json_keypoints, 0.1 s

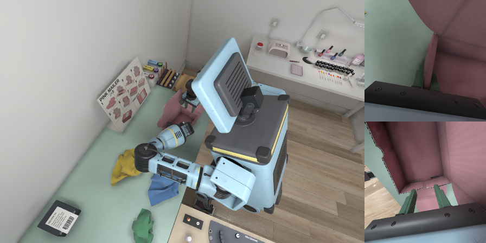R 439 -180 87, -1 0 -100, 100 -5 -1, 44. L 451 31 19, 51 -2 -86, -3 -100 1, 9. Base. Camera 145 529 1037, 24 -51 -82, -85 -52 8
{"right": {"points": [440.5, -179.7, 207.3, 407.3, -178.2, 87.6, 471.3, -181.3, 87.0]}, "left": {"points": [389.8, 34.1, 121.8, 450.6, 16.4, 18.9, 451.7, 45.9, 18.6]}, "base": [0.0, 0.0, 0.000]}

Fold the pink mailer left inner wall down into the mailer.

{"right": {"points": [440.9, -200.0, 225.6, 424.8, -196.4, 105.7, 454.8, -203.4, 105.4]}, "left": {"points": [389.6, 35.0, 110.5, 453.2, 18.5, 9.1, 454.1, 46.2, 9.0]}, "base": [0.1, 0.1, 0.000]}
